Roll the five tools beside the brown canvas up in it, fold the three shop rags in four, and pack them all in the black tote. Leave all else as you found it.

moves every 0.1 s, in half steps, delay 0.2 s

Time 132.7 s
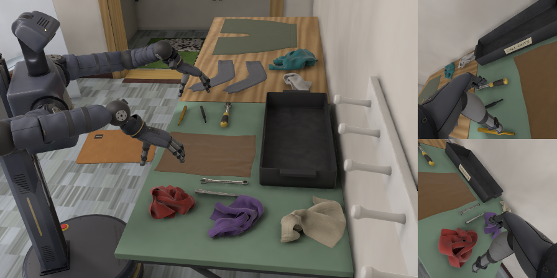C533 R453700534500600500597500525096t515488623i521606624m504606625r487607622l472604602e360646488 L474710662500600500403500475096t515512623i521394624m504394625r487393622l472396602e403693714

hold
B502500495
B508500483
B515500466
R503502496 L505502497 B522499451
B528499440
B531498434
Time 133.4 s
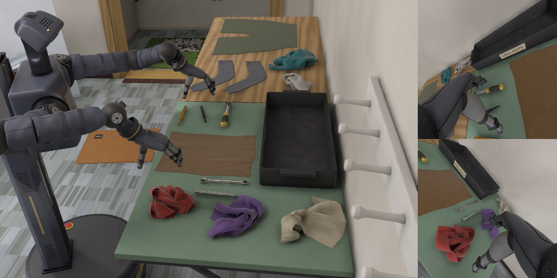C533 R452700527500600500598500518096t515488623i521606624m504606625r487607622l472604602e357646488 L481709653500600500402500482096t515512623i521394624m504394625r487393622l472396602e411693711

L500500498 B532498431
R498500500 B531498433
B527498442
B522499452
B516499467
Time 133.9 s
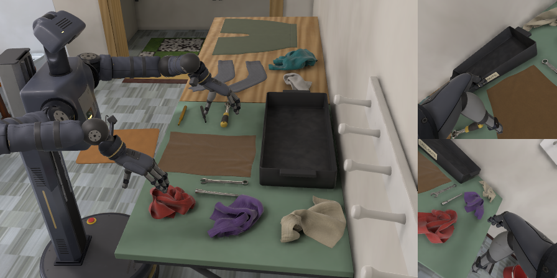C533 R443700501500600500600500493096t515488623i521606624m504606625r487607622l472604602e342646487 L503710616500600500400500507096t515512623i521394624m504394625r487393622l472396602e448692690

R499498504 L497498505 B508500483
hold
R499498504 L499498506
hold
hold
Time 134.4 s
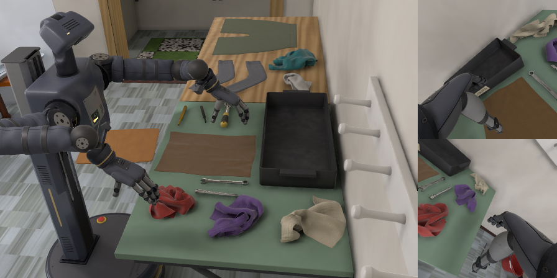C533 R439700493500600500599500485096t515488623i521606624m504606625r487607622l472604602e335646488 L508710602500600500401500515096t515512623i521394624m504394625r487393622l472396602e463693678

hold
hold
hold
hold
R500492500e500492500 L500492500e500492500
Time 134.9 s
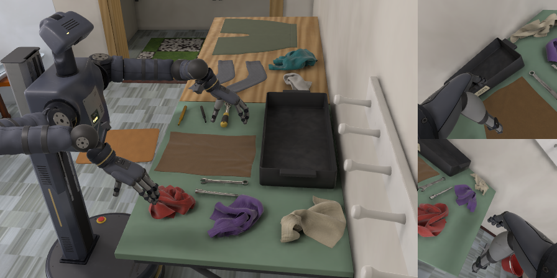C533 R439700493500600500599500485096t515488623i521606624m504606625r487607622l472604602e335646488 L508710603500600500401500515096t515512623i521394624m504394625r487393622l472396602e463693679

R500478500e500478500 L500478500e500478500
R500462500e500464500 L500462500e500462500
R500450500e500458500 L500450502e500454498
R500448500e500456500 L500448500e500454498
R500452500e500456500 L500452500e500454498
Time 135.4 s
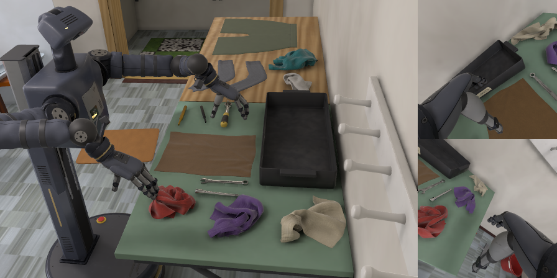C533 R439692493500600500599500485096t515488623i521606624m504606625r487607622l472604602e335639488 L508702603500600500401500515096t515512623i521394624m504394625r487393622l472396602e463685678

R500456500e500456500 L500456500e500456500
R498458502e500458500 L500458500e500458500
R498458502e500458500 L498458500e500458500
R500458500e500456500 L498458502e500458500
R500458500e500456500 L500456502e500456500
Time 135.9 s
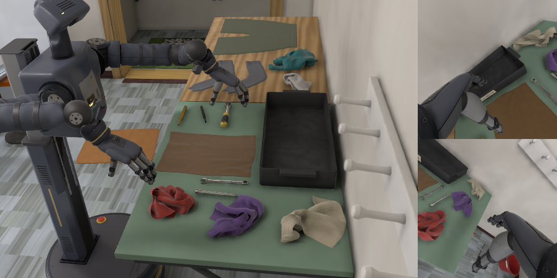C533 R439680493500600500599500485096t515488623i521606624m504606625r487607622l472604602e335627488 L508690603500600500401500515096t515512623i521394624m504394625r487393622l472396602e463673678

R500458500e500456500 L502458500e500456500
R500464500e500458500 L500464500e500460502
R500476500e502466500 L500478500e500472502
L500492500
hold
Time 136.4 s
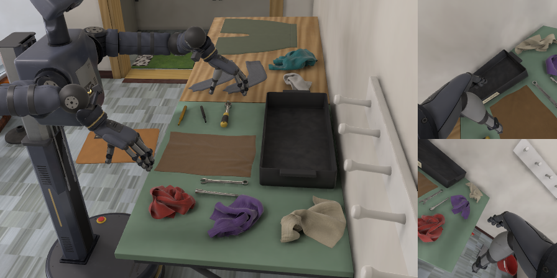C533 R439671493500600500599500485096t515488623i521606624m504606625r487607622l472604602e335618488 L508680603500600500401500515096t515512623i521394624m504394625r487393622l472396602e463664678

hold
hold
hold
hold
Ri499500500m500490500r500497501
Ri497500500m500466493r500476499l501488505
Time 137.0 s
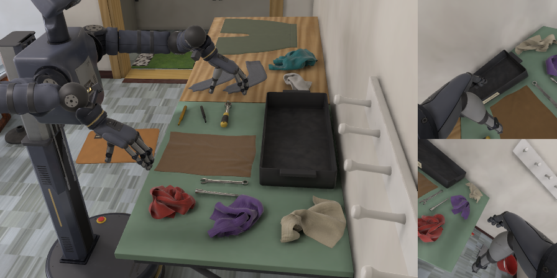C533 R439670493500600500599500485096t515488623i521606624m504606625r487607622l472604602e335616488 L508680603500600500401500515096t515512623i521394624m504394625r487393622l472396602e463663678

Ri495500500m501446471r501442481l505457504
Ri495500500m502452457r502441455l507438480
Rm501475463r503465451l505452456
Rl502481460
Rm501498493l501499477
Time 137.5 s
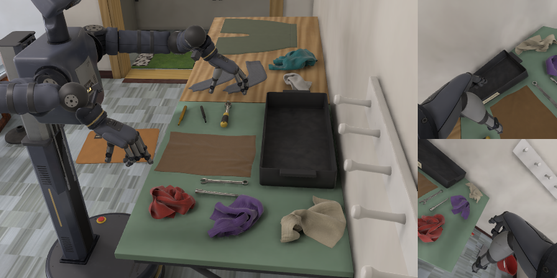C533 R439670493500600500599500485073t515488623i516605624m505547589r489542589l478546595e335616488 L508680603500600500401500515096t515512623i521394624m504394625r487393622l472396602e463663678

Rm501500495r500500494l501500494
Rl500500496
Rr500500498l500500498 Lm500502500
Rr500500499 Li498500500m500519499r500511501l500502501
Li496500500m500544485r500542494l502524507
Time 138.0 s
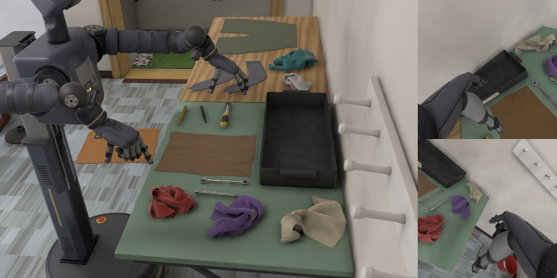C533 R439670493500600500599500485072t515488623i515605624m507544575r490540567l479539561e335616488 L508680603500600500401500515096t515512623i521394624m504394625r487393622l472396602e463663678

Li495500500m501554462r502563467l506554496
Lm502539457r503549448l507560468
Li498500500m502516470l505537455
Lm501504488l501510466
Lm500501494l500500486
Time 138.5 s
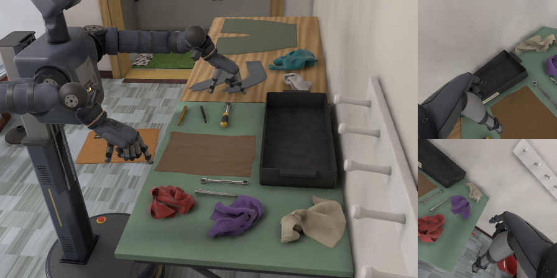C533 R439670493500600500599500485072t515488623i515605624m507544575r490540566l479539560e335616488 L508680603500600500401500515072t515512623i516396624m506456581r490460574l479462576e463663678

Lm500500496r500500498l500498495
Lm500500497r500499496l500499497
Lt500499500i500501500
L494506511t500496501i500504501m500500499r500500497l500500499
L484516527t500488503i500512503m500500497r500500498l501500498
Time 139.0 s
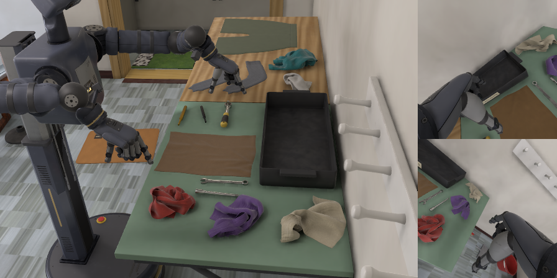C533 R439670493500600500599500485072t515488623i515605624m507544575r490540566l479539560e335616488 L508680603500600500401500515071t515512623i515395624m506456575r490459567l478461560e463663678

L474526546t500490503i500510503m500500498r500500498
L467534560t500497501i500503501m500500501r500500501l501500500
L463538568t500501500i500501500r500500501l500500501
L461540567t500489501i500512501m500500499r500500499l500500499
L462540565t500500499i500497498m500500501r499500500l500500501
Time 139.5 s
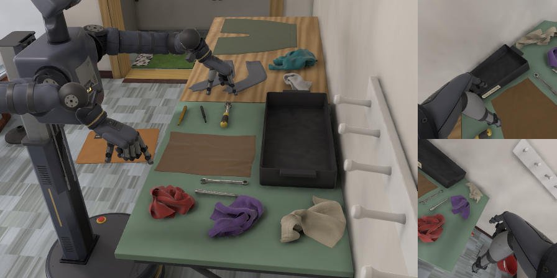C533 R439670493500600500599500485072t515488623i515605624m507544575r490540566l479539560e335616488 L501687615500600500401500515057t515503626i515406627m506456574r490460566l479461559e458669692

L462538565i500492497m500500501l500500501
L461538567t500504498i500493497m500500501r500500501l500500501e456512574
L461540567t500499499i500499498
L461540567t500497499i500503497
L461540567t500496500i500500499
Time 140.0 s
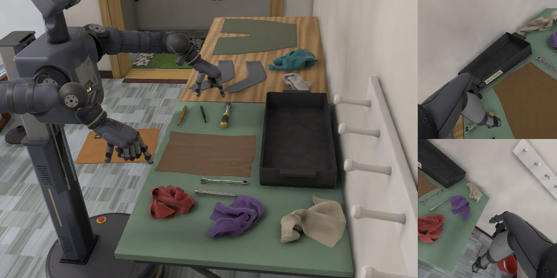C533 R439670493500600500599500485072t515488623i515605624m507544575r490540566l479539560e335616488 L492697631500600500401500515054t515501625i515408627m506456574r490460566l479461560e450674708

L462540565t500495497i500504494
L462540565t500494494i500505493
L462538565t499495493i499504492
L461538567t499497494i499504492
L461540567t500495491i500504493
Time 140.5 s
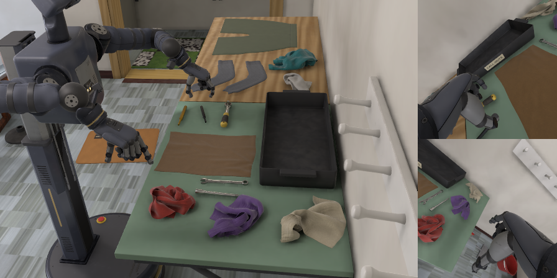C533 R439670493500600500599500485072t515488623i515605624m507544575r490540566l479539560e335615488 L481708650500600500401500515042t516493620i516415619m506456574r490460566l479461560e433675728

L462540565t501494493i501503497
L462540565t500490497i501507499m500500498r500500498l500500499
L463540568t501496496i501503496m500501500r499500500l501500500
L461540567t500498496i500502496m500500501r500500501
L462538565i500500497m500500501r500500501
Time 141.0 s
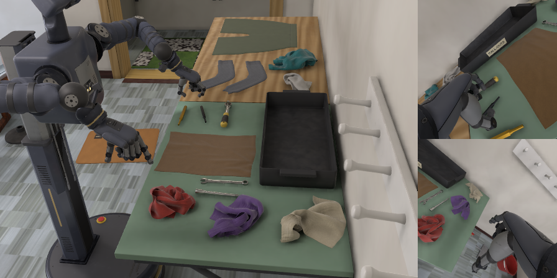C533 R439670493500600500599500485072t515488623i515605624m507544575r490540566l479539560e335615488 L471719668500600500401500515029t515483611i516423612m506456573r490460565l479461559e412666743

L464536562t500498498i500502499
L467534558t501495499i501506499
L471528549
L478522538t501496500i501505500
L487514524i500502500
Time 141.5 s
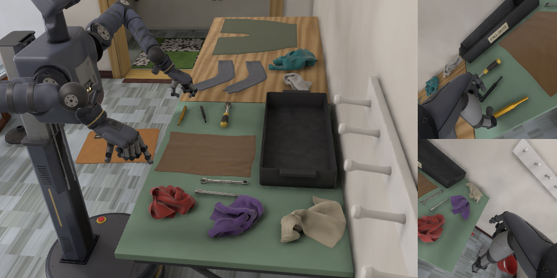C533 R439670493500600500599500485072t515488623i515605624m507544575r490540566l479539560e335615488 L461728684500600500401500515023t516480606i517427607m506457574r490460566l479461560e395649749

L496506509
Lt500499500
Lt500499499i501504499m500500499r500500499l500500499
Lt500501500i500501500m500500499r500500499l499500500
Lt500500501i500499500m500500501r500500501
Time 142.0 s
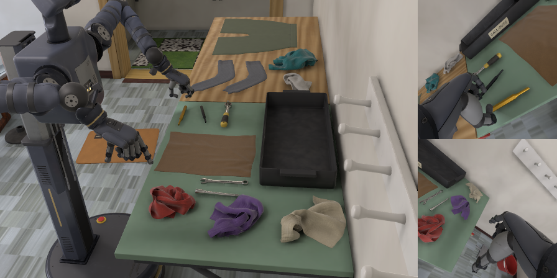C533 R439670493500600500599500485072t515488623i515605624m507544575r490540566l479539560e335615488 L458731689500600500401500515018t517476606i517431607m506457574r490460566l479461560e392643749

R500502500 Lt500500501m500500501r500500501
R505504497500498500500 Lt500499500l501500500
R508508493502496498500e507524487
R513512488504494499500e508534481
R517518485504492499500e515538479
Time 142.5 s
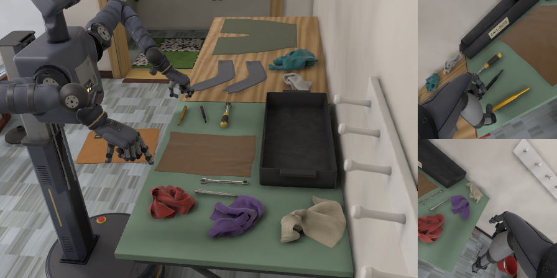C533 R440671493500600500599500486072t515488623i515605624m507544575r490540566l479539560e336616487 L458731689500600500401500515017t517476607i517430607m506457575r490460566l479461560e392644749

R522524484504490499500e519544475
R527530487506488499500e522552472
R533538489506484499500e533562470
R539544490506482499500e537568471
R542554495506480499500e549574473
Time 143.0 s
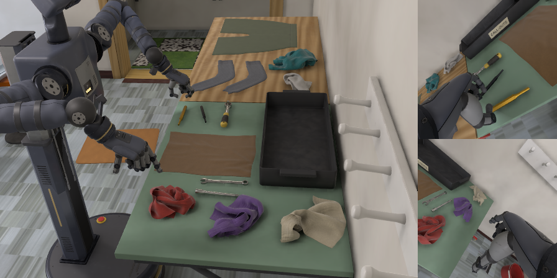C533 R446678489501600506600499497072t515488623i515605624m507544575r490540566l479539560e342631480 L458731689500600500401500515017t517475606i517430607m506457575r490460566l479461560e392644749

R549560502506476499500e554578477
R555564512506472499500
R561570523506470499500
R566574536506468499500e583580495
R569574549504464501500e589576504
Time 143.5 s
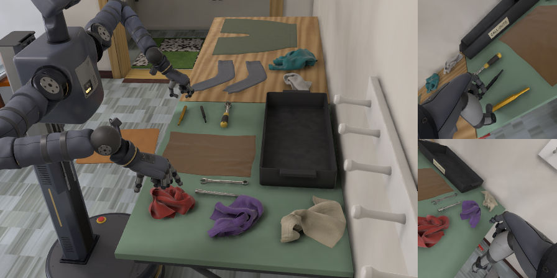C533 R460695491499599513598498521072t515488623i515605624m507544575r490540566l479539560e358652474 L458731688500600500401500515017t517475606i517430607m506457575r490460566l479461560e392644749

R571570562502460498500e595572514
R570572574500458498500e597564523
R568566584498458498500e600558531
R566558594499456496500e598552539
R561554601499454496500e596542547
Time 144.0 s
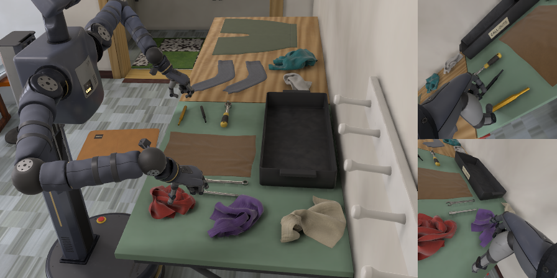C533 R479714509494599513583497555072t515488623i515605624m507544575r490540566l479539560e385671479 L458731688500600500401500515017t517475606i517430607m506457575r490460566l479461560e392644749

R556546604497456495500e593534552
R551540607495456495500e588526557
R544534603495458493500e582520558
R536524600495460493500e574512558
R532518593495462493500e567508559
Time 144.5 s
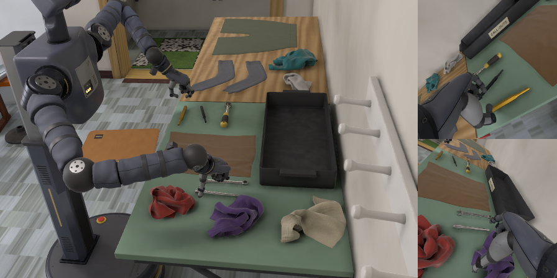C533 R493726534493599509556497583072t515488623i515605624m507544575r490540566l479539560e405679490 L459731688500600500401500515017t517475606i517430607m506457575r490460566l479461560e392644749

R525514585493466492500e558504555
R519512576495470493500e547502549
R515508564495474493500e540498543
R512506552497478495500e533498538
R508502539496484497500
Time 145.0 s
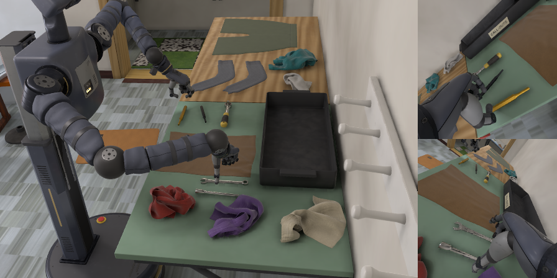C533 R500730557498600502527498596072t515488623i515605624m507544575r490540566l479539560e422681506 L459731689500600500401500515017t517475606i517430607m506457575r490460566l479461560e392644749

R504502528498488498500
R503500515
R501500504
hold
hold
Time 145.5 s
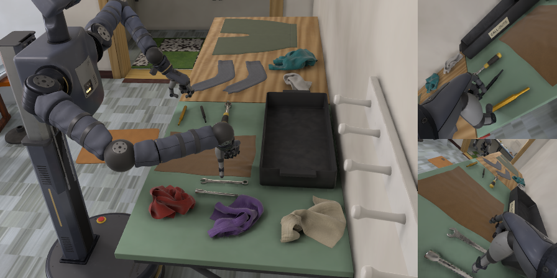C533 R502731565500600500515500599072t515488623i515605624m507544575r490540566l479539560e428680513 L459731689500600500401500515017t517475606i517430607m506457575r490460566l479461560e392644749

hold
R498504500t500502500i500496501 L500504500
R498508500t500510501i500484501 L500508500
R498512500t500513501i500483497 L500512500
R500514500t500513498i500487492 L500514500
R500516500t500512492i501488483 L498516500
R498516500t500514484i501489487 L498516500
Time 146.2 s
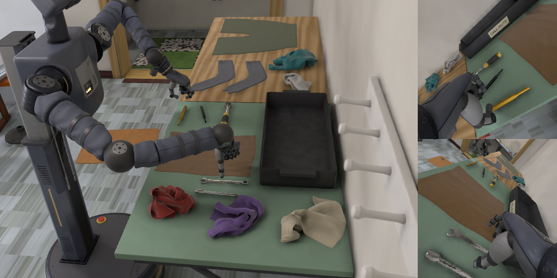C533 R502732565500600500515500599055t515497624i515590624m507544575r490540566l479539560e428681513 L459732689500600500401500515017t517475606i517430607m506457575r490460566l479461560e392645749

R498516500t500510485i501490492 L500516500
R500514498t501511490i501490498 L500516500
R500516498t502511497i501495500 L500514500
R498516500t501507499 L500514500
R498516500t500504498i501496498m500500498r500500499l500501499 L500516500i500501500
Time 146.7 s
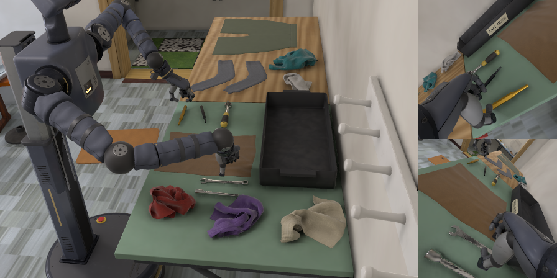C533 R501737565500600500515500599026t516517607i517572608m507544575r490540566l479539560e428683514 L458737689500600500401500515017t517475606i517430607m506457575r490460566l479461560e394647749

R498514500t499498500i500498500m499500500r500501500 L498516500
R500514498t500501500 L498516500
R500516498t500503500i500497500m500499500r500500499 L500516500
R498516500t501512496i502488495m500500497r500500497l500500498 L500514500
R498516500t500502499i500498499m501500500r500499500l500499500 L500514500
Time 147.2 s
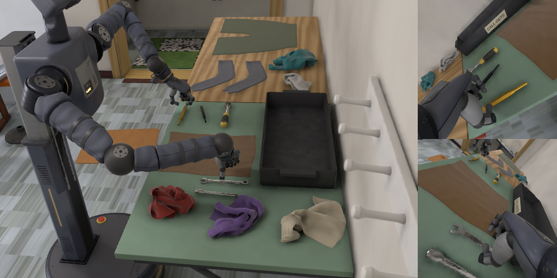C533 R501741564500600500515500599018t516523606i517568608m506544574r490541566l479540559e427685515 L458741689500600500401500515017t517475606i517431607m506457575r490460566l479461560e395650749

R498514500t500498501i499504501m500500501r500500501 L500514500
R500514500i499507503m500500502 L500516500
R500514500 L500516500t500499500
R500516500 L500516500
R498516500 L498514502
